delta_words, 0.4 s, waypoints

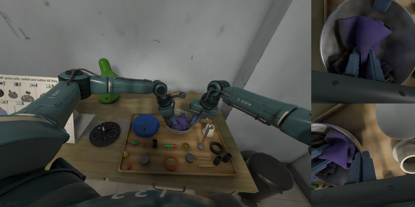R 186 447 391, -24 97 6, 95 24 -21, 3. L 101 468 419, 42 90 -9, -22 1 -98, 15. Base. Head 28 40. Camera 509, 0 64 77, 100 0 0

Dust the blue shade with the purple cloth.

R up 1 tipaway 0 open 1 L right 18 down 5 away 5 tipaway 0 close 6 B500500500
